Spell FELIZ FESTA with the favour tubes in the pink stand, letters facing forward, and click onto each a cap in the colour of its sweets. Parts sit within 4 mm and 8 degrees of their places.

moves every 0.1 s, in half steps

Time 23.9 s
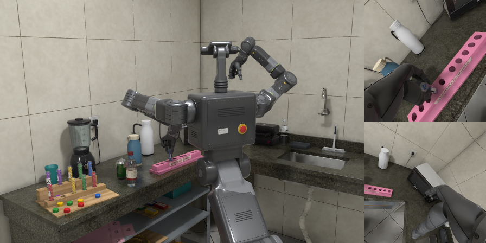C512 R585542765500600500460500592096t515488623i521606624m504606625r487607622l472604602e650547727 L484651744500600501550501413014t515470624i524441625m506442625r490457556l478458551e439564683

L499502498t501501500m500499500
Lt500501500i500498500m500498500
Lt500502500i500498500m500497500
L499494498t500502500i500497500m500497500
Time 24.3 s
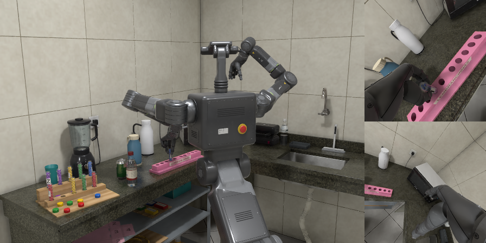C512 R585542765500600500460500592096t515488623i521606624m504606625r487607622l472604602e650547727 L484652744500600501550501413018t515472624i524439625m506439625r490457556l478458551e439564683

L499478498499500498500t500508500i500490500m500489500r500502503l500501501
L499456496497500499500i500490500m500489500r500503504l501502505
L493436492t500504500i500492500r500502507l500501504
L481426484500502500500t500501500l500501503e478448468
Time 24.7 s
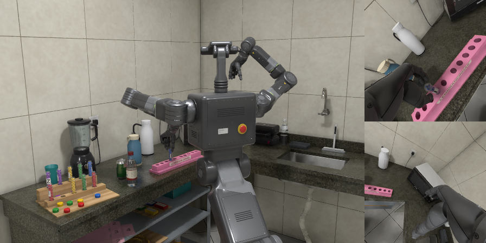C512 R585542765500600500460500592096t515488623i521606624m504606625r487607622l472604602e650547727 L484645744500600500549500413036t515479624i524429625m506428625r490460560l478460555e438560681

L451432464500506500500r500501503l500500502e456450438
L423444443500510500500r500500502e437458407
L401462425500512500500r500500502l501500502e423476378
L394472418499514498500m501500500r500500502e424502358
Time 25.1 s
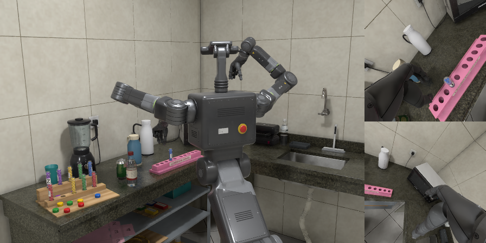C512 R585542765500600500460500592096t515488623i521606624m504606625r487607622l472604602e650546727 L470633735500600500544500410037t515479624i524427625m506427625r490460564l478460557e427552664

L390482415499514498500r500500502l500500502e430522343
L390486415500514500500e443540331
Re503496497 L388488415500514500500l500500501e461548328
L388492415498516501500e481550329
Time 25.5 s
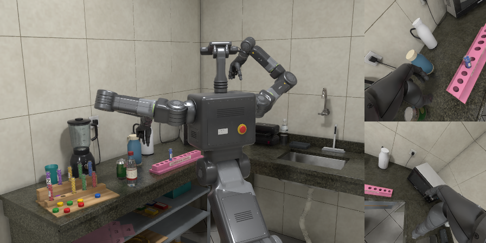C512 R585542765500600499460501592096t515488623i521606624m504606625r487607622l472604602e650547727 L449630718501600500535500406037t515479624i524427625m507427625r490460566l478460559e415559631

L387494416500516500500e499550337
L389498417500514500500e515554354
L389494417501514502500
L388500415499516503500
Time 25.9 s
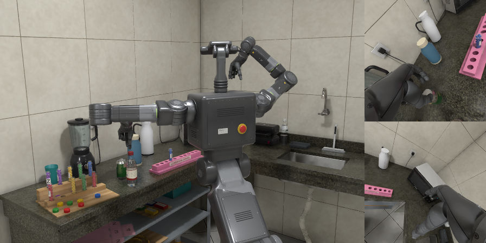C512 R585542765500600500460500592096t515488623i521606624m504606625r487607622l472604602e650546726 L426629701501600500526500403037t515479624i524427625m507427625r490460566l478460559e417569601

L389500417498516501500
L389500417498516501500
L389500417498516501500
L389502417501514502500
